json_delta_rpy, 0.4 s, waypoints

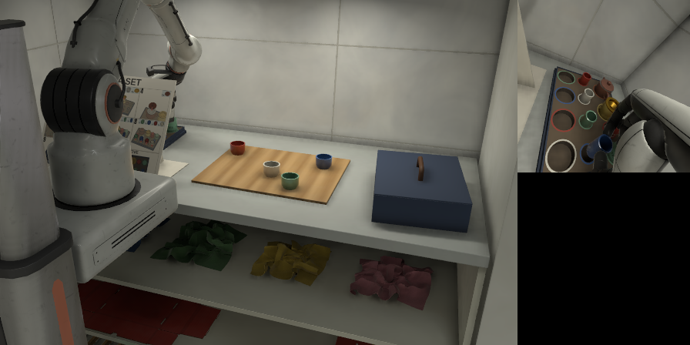R 709 289 74, 1 2 -100, 42 91 2, 14, tips 24 40 155, 25 89 156, 9 63 92, -14 60 81, -31 59 74. Base. Camera -620 -633 580, 84 36 -40, 39 -92 0

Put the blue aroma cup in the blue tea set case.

{"arm": {"position": {"x": 1.2, "y": 2.6, "z": -12.9}, "rotation": {"roll": 0.6, "pitch": -0.3, "yaw": 0.0}, "grip": 0.00, "thumb": {"thumb_x": 0.5, "thumb_y": 3.7, "thumb_z": -1.2}, "index": {"index_x": 0.5, "index_y": -3.4, "index_z": -1.2}, "middle": {"middle_x": 0.0, "middle_y": -0.8, "middle_z": 0.4}, "ring": {"ring_x": -0.2, "ring_y": -0.2, "ring_z": 0.1}, "little": {"little_x": 0.8, "little_y": -0.4, "little_z": 0.4}}, "base": {"forward": -0.2, "left": 0.2, "turn_left": 0.0}}
